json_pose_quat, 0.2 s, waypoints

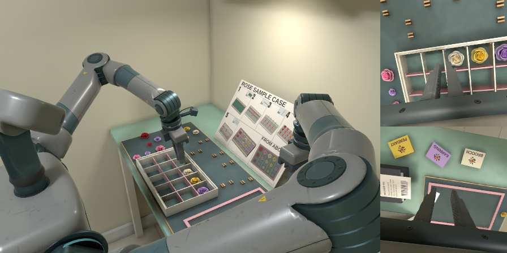R 627 -255 173, 0 0 -100, -99 13 0, 34. L 539 193 82, 19 8 -98, -14 -99 -10, 13. Base. Camera 76 -582 727, 48 73 -49, 82 -57 -5
{"right": {"position": [0.627, -0.255, 0.173], "rotation": [0.003, -0.659, 0.752, -0.001], "gripper": 0.034}, "left": {"position": [0.539, 0.193, 0.082], "rotation": [0.045, -0.992, 0.072, -0.090], "gripper": 0.013}, "base": [0.000, 0.000, 0.000]}

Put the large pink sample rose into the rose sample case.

{"right": {"position": [0.627, -0.256, 0.173]}, "left": {"position": [0.543, 0.255, 0.082], "rotation": [0.033, -0.995, 0.073, -0.063], "gripper": 0.050}}
